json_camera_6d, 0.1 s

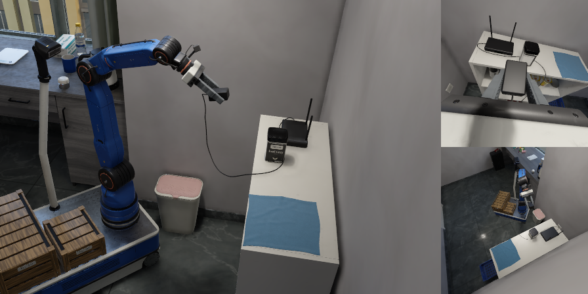R 4 -195 1770, 75 62 20, -18 49 -85, 49. Camera 2121, 6 -81 -59
{"arm": {"position": [0.004, -0.195, 1.770], "rotation": [0.632, -0.607, -0.482, -0.176, 0.493, -0.852], "gripper": 0.049}}

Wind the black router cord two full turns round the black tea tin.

{"arm": {"position": [0.008, -0.243, 1.825], "rotation": [0.635, -0.647, -0.422, -0.039, 0.519, -0.854], "gripper": 0.040}}
